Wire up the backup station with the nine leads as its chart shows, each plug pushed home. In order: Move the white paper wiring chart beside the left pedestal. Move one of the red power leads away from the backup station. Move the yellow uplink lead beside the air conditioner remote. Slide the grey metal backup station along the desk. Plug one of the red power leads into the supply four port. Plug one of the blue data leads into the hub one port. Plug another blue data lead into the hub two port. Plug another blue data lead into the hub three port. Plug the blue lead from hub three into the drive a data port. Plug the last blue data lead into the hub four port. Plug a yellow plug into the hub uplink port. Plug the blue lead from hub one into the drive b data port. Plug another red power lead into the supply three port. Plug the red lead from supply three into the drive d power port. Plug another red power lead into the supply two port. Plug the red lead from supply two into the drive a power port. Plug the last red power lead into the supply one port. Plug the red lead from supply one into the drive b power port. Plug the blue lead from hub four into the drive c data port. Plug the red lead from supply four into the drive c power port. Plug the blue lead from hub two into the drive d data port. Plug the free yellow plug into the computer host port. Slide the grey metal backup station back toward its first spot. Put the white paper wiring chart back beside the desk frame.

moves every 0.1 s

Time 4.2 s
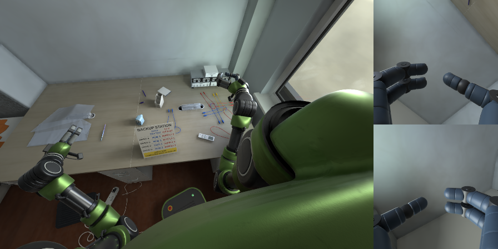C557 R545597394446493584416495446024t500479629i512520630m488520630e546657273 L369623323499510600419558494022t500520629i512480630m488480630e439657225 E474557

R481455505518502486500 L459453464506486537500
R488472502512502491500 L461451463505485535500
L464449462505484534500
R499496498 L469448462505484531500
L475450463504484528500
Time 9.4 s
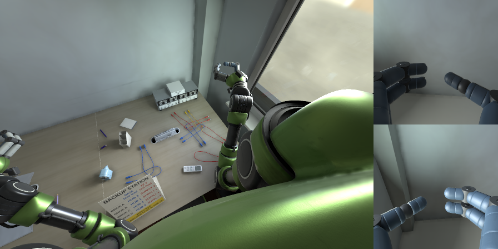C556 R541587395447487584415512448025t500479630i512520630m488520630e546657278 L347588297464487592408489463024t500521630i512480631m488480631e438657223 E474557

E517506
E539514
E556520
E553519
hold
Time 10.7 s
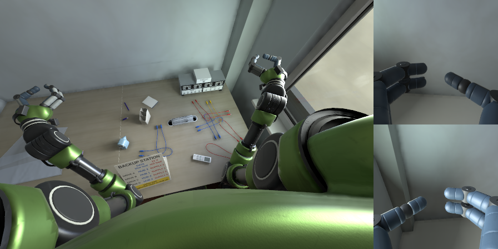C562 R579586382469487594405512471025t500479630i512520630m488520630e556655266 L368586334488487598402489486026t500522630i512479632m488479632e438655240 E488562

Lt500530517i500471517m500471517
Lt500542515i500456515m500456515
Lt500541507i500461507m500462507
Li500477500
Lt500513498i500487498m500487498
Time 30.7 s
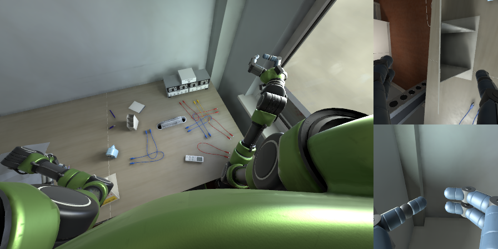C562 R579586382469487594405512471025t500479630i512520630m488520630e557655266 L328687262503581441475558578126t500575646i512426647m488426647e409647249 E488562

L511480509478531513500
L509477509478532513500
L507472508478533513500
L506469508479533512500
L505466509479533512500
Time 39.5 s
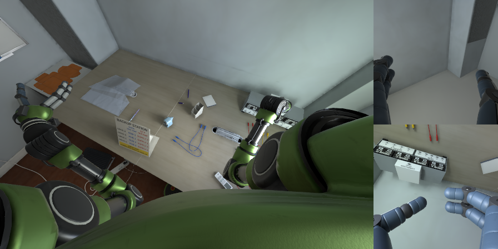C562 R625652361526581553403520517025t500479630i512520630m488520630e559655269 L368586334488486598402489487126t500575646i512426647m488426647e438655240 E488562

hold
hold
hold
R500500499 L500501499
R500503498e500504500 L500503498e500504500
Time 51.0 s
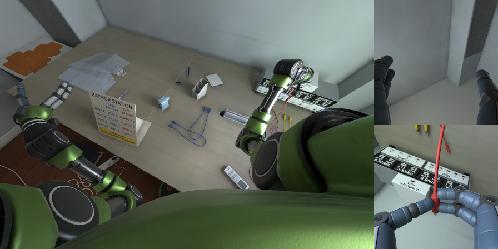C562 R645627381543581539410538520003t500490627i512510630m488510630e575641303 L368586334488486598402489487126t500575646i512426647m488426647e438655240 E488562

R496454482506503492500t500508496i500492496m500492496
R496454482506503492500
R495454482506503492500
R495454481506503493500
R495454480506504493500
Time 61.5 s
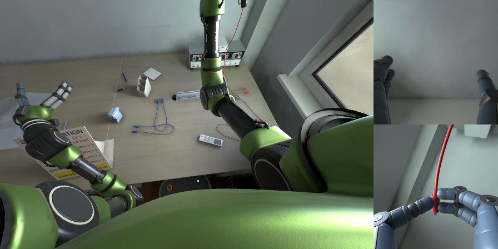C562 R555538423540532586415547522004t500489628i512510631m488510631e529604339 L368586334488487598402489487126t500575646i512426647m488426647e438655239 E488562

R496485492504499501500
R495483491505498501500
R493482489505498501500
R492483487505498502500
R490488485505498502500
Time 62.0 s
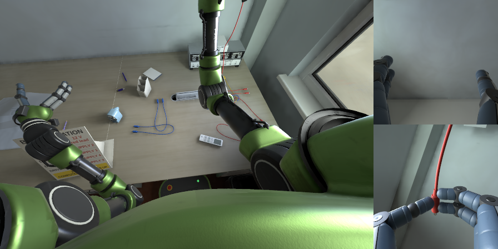C562 R552531420537527589413544523004t500489628i512510631m488510631e527602339 L368586334488486598402489487126t500575646i512426647m488426647e438655239 E488562

R487492483505497502500
R485496481505496502500
R483497479506495502500
R481499477506495502500
R480499475506494502500
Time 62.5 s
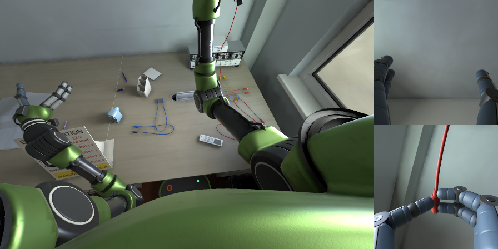C562 R544529411531520593410539521004t500489628i512510631m488510631e522605335 L368586334488487598402489487126t500575646i512426647m488426647e438655239 E488562

R479499474506494502500
R478499473506494503500
R476499473506493503500
R476499472506493503500
R477499473505493503500
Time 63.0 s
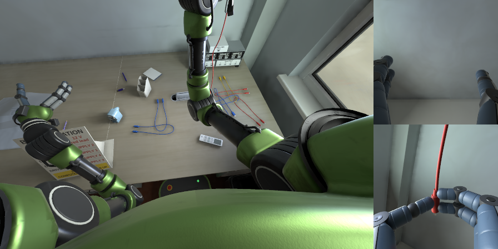C562 R535529401521513597407534516004t500489628i512510631m488510631e516611329 L368586334488486598402489487126t500575646i512426647m488426647e438655239 E488562

R479499474505493503500
R481499476504493502500
R482499478504494502500
R484499481503495502500
R487500484503495502500
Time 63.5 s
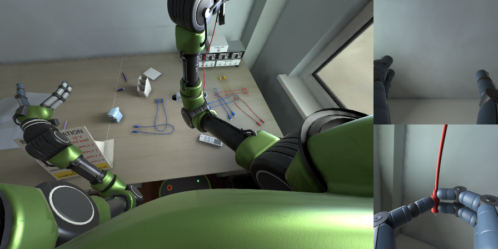C562 R524528389510506599405529508004t500489628i512510631m488510631e510614323 L368586334488486598402489487126t500575646i512426647m488426647e438655240 E488562

R490500487502496502500
R491500488502496501500
R492499488502497501500
R492499489501497501500
R495499492501498501500
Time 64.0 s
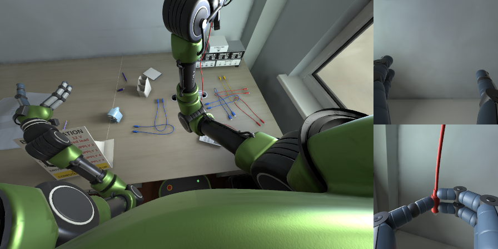C562 R519528384504504600404527503004t500489628i512510631m488510631e507616319 L368586334488486598402489487126t500575646i512426647m488426647e438655240 E488562

hold
hold
hold
hold
hold
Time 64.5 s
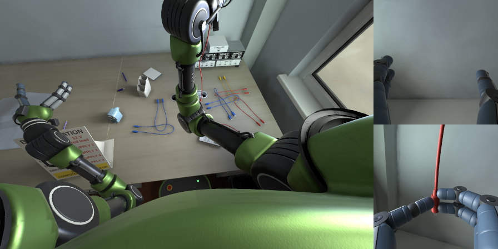C562 R518528383503503600404527502004t500489628i512510631m488510631e507616319 L368586334488487598402489487126t500575646i512426647m488426647e438655240 E488562

R502500499
R503500499
hold
hold
hold
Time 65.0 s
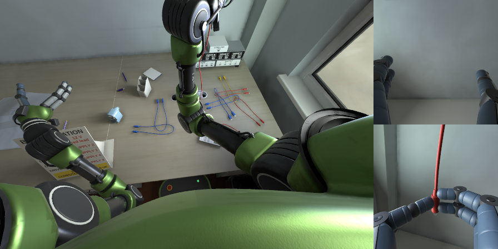C562 R519529383503503600404527502004t500489628i512510631m488510631e507617319 L368586334488486598402489487126t500575646i512426647m488426647e439655240 E488562

hold
hold
hold
hold
hold
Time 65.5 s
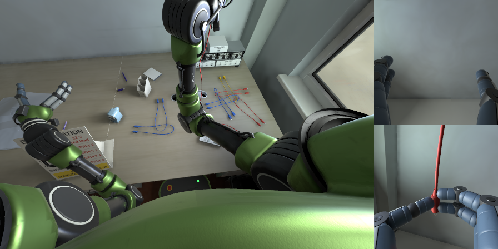C562 R519529383503503600404527502004t500489628i512510631m488510631e507617319 L368586334488486598402489487126t500575646i512426647m488426647e439655240 E488562

hold
hold
hold
hold
hold
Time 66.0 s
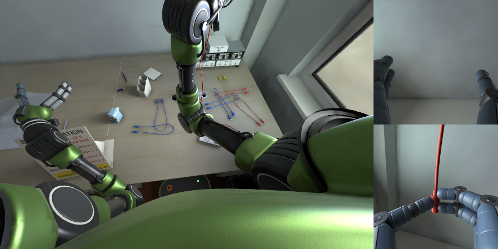C562 R519529383503503600404527502004t500489628i512510631m488510631e507617319 L368586334488486598402489487126t500575646i512426647m488426647e439655240 E488562

hold
hold
hold
hold
hold
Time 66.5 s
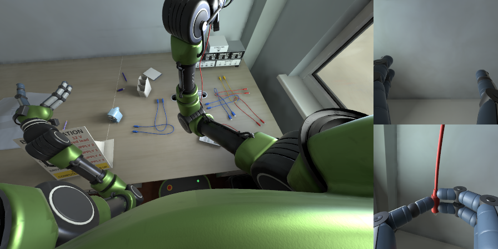C562 R519529383503503600404527502004t500489628i512510631m488510631e507617319 L368586334488486598402489487126t500575646i512426647m488426647e439655240 E488562

hold
hold
hold
hold
hold
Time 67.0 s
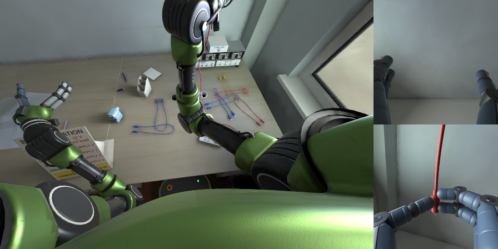C562 R519529383503503600404527502004t500489628i512510631m488510631e507617319 L368586334488486598402489487126t500575646i512426647m488426647e439655240 E488562

hold
R497502497502496503500
R492506495504492506500
R487508493505489508500
R483509492505486510500
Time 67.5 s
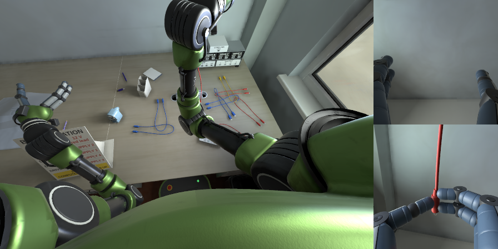C562 R516530382495499600402521495004t500489628i512510631m488510631e508619317 L368586334488487598402489487126t500575646i512426647m488426647e439655240 E488562

R479510491506484512500
R476510489506482513500
R471510487505481513500
R466509486503480512500
R460509484502479512500
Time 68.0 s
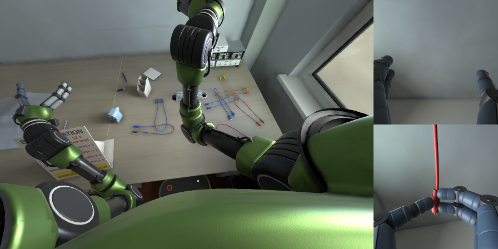C562 R503535378469488594405504470004t500489628i512510631m488510631e510627311 L368586334488486598402489487126t500575646i512426647m488426647e438655240 E488562

R456508482502479511500
R452508479501478511500
R450507477500478510500
R447506476498477510500t500509495i500491495m500491495
R445506475498477510500t500511493i500490494m500490494
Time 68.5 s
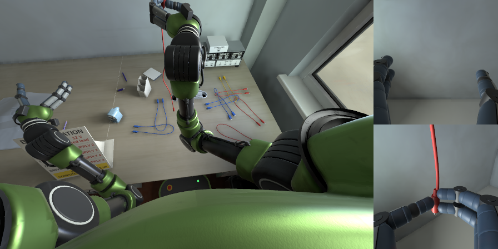C562 R480538368442480579421489440004t500489628i512510631m488510631e509632302 L368586334488486598402489487126t500575646i512426647m488426647e438655240 E488562

R445507474497477510500t500512492i500489493m500489493
R445507472497477509500t500513492i500488493
R446507471496477509500
R447507471495478509500
R450506472495479508500
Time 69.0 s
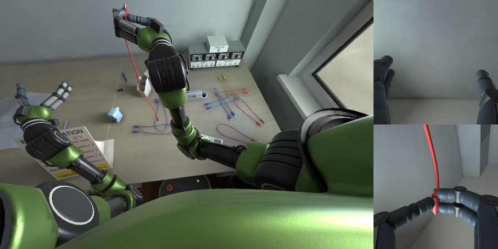C562 R456541357423475559446476419003t500490627i512510631m488510630e506634295 L368586334488486598402489487126t500575646i512426647m488426647e439655240 E488562

R453506473495480508500
R456505474495482507500
R460504475496484505500
R466502478497488503500
R471500481498492501500
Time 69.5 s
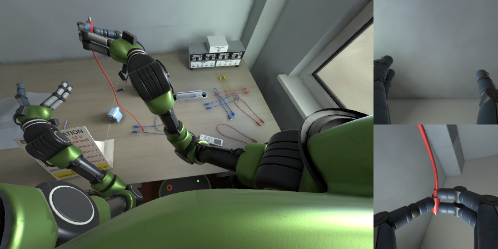C562 R435544344413470538473465410003t500490627i512510631m488510630e504635290 L368586334488487598402489487126t500575646i512426647m488426647e439655240 E488562

R476499483499494499500
R478499485499495498500
R481499486499495498500
R483499487499496499500
R490499491
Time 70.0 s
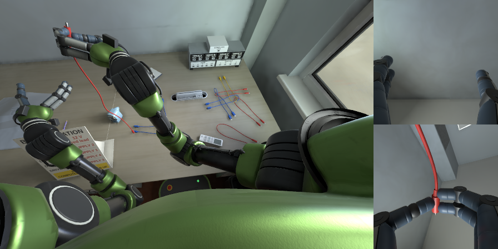C562 R424544337409472530481463409003t500490627i512510631m488510630e499633288 L368586334488486598402489487126t500575646i512426647m488426647e439655240 E488562

R496499495
hold
hold
hold
hold
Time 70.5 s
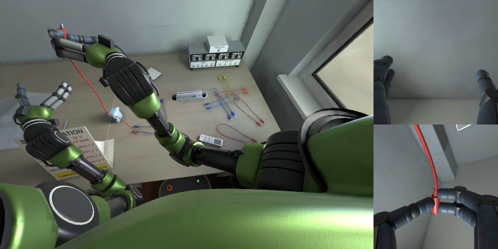C562 R421544336409472529482463409003t500490627i512510631m488510630e498632287 L368586334488487598402489487126t500575646i512426647m488426647e439655240 E488562

hold
hold
R502497499 L501497499
R502493499e500494501 L501493499e500494500
R502488499e500488501 L502487499e500488500
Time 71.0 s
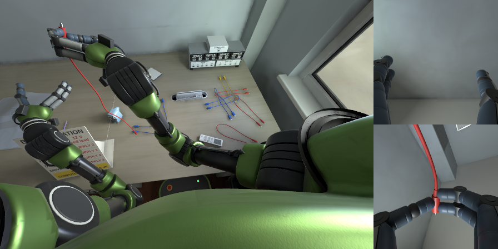C562 R421543336409472529482463409003t500490627i512510631m488510630e498632288 L368586334488486598402489487126t500575646i512426647m488426647e438655240 E488562

R501482499e501482500 L502481499e501481499
R502476499e500477501 L502476499e500477500
R502470499e498472502 L501470499e497474503
R502469499e497471503 L501469499e496474503
R501471499e498473502 L501471499e498475502
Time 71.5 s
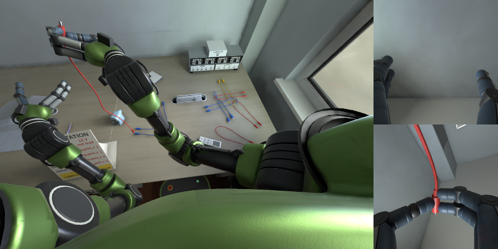C562 R421542336409472529482463409003t500490627i512510631m488510630e498631288 L368585334488486598402489487126t500575646i512426647m488426647e438655241 E488562

R501472499e498473501 L502472499e498475502
R502474498e500475501 L502474499e500475501
R502474498e500475501 L502474499e500475500
R502474499e500475501 L501474499e500475500
R502473499e500474501 L501473499e499475501
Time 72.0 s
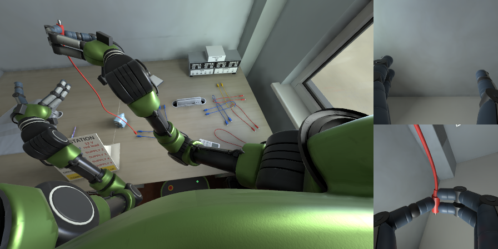C562 R421542336409472529482463409003t500490627i512510631m488510630e497630288 L368584334488487598402489487126t500575646i512426647m488426647e438654241 E488562

R502475499e501475501 L501475499e500475500
R501475499e501476500 L502475499e500475500
R501475499e501476500 L502475499e500475500
R502475499e500475500 L502474499e500475500
R502474498e500475501 L502474499e499475501
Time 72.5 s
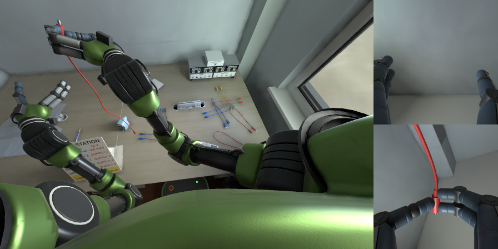C562 R421542336409472529482463409003t500490627i512510631m488510630e497630288 L368585334488487598402489487126t500575646i512426647m488426647e438654241 E488562

R502475499e501476501 L501475499e500476500
R502475499e500475501 L501474499e500475500
R502475499e501475501 L501474499e500475500
R502475499e501475500 L502474499e500475500
R502478498e502477499 L502478499e502475498
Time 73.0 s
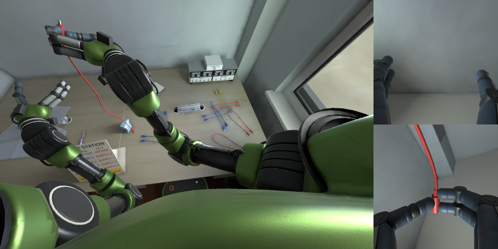C562 R421542336409472529482463409003t500490627i512510631m488510630e497631288 L368585334488487598402489487126t500575646i512426647m488426647e438655241 E488562

R502483498e504481498 L502483499e504478496
R502489498e503488499 L502490499e503486497
hold
hold
L501498499
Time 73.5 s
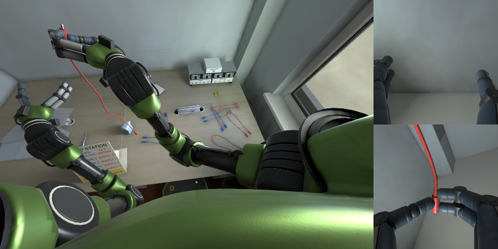C562 R421544336409472529482463409003t500490627i512510631m488510630e498632287 L368587334488487598402489487126t500575646i512426647m488426647e439655240 E488562

hold
hold
hold
R502499499
hold
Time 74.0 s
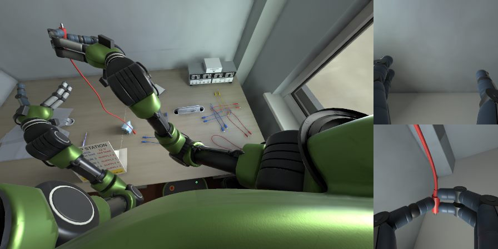C562 R421544335409472529482463409003t500490627i512510631m488510630e498632287 L368586334488486598402489487126t500575646i512426647m488426647e439655240 E488562

hold
B496500504
B484500516
B468499531
R502496489501500500500 B455498542
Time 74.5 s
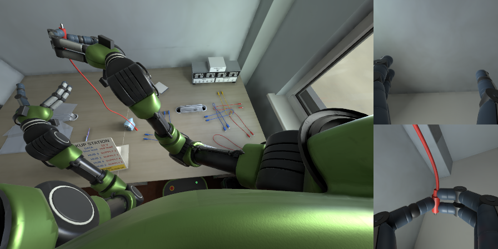C562 R422544335409472529482462409003t500490627i512510631m488510630e499632283 L368587333488487598402489487126t500575646i512426647m488426647e439655235 E488562

B450498547
B453498545
B464499536
B480499520
hold
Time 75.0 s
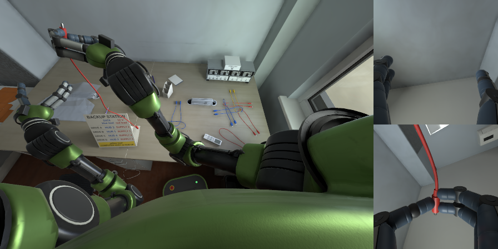C561 R422543337409471529482464408003t500490627i512510631m488510630e498633293 L368585336488485598402489487126t500575646i512426647m488426647e439655245 E488562

hold
hold
R500498495
hold
hold
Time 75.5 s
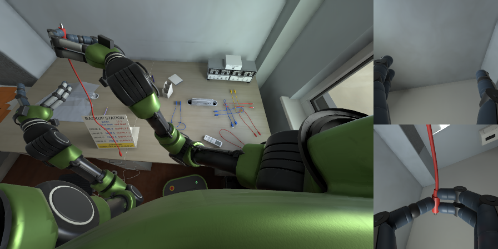C562 R421544335409472529482463409003t500490627i512510631m488510630e499632286 L368586333488487598402489487126t500575646i512426647m488426647e439655238 E488562

hold
hold
hold
hold
hold
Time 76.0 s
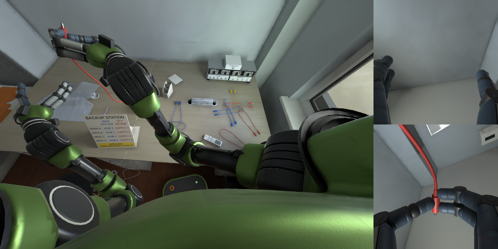C562 R421544336409472529482463409003t500490627i512510631m488510630e499632287 L368586334488487598402489487126t500575646i512426647m488426647e439655239 E488562

hold
R502498496 L502498497
hold
R502500501
hold
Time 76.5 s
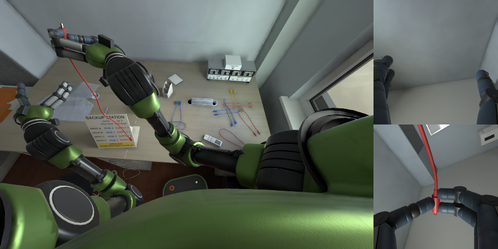C562 R421544336409472529482463409003t500490627i512510631m488510630e498632288 L368586335488486598402489487126t500575646i512426647m488426647e439655240 E488562

hold
hold
hold
hold
hold
